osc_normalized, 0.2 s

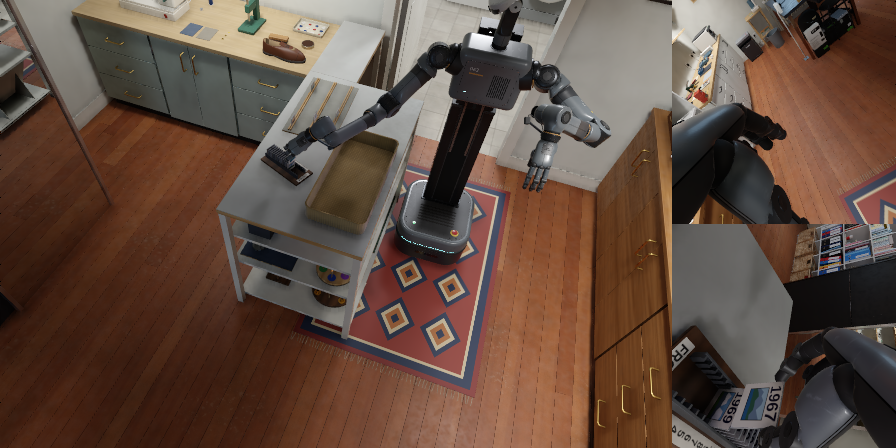R 514 -727 120, -32 -49 -81, 86 -51 -3, 30, tips 16 14 123, 26 77 125, 6 43 70, -13 41 62. L 570 208 380, 0 0 -100, -100 0 0, 96, tips 17 13 122, 29 -106 123, 6 -107 125, -18 -107 121. Base. Camera 1910 -186 1583, -59 -13 -79, -29 96 6

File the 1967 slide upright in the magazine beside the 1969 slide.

[-0.010, 0.000, -0.081, -0.006, -0.007, -0.001, 0.69, 0.000, 0.000, 0.000, 0.000, 0.000, 0.000, 0.000, 0.000, 0.000, 0.000, 0.000, 0.000, 0.000, 0.000, 0.000, 0.000, 0.000, 0.000, -1.00, 0.000, 0.000, 0.000, 0.000, 0.000, 0.000, 0.000, 0.000, 0.000, 0.000, 0.000, 0.000, 0.000, 0.000, 0.000]
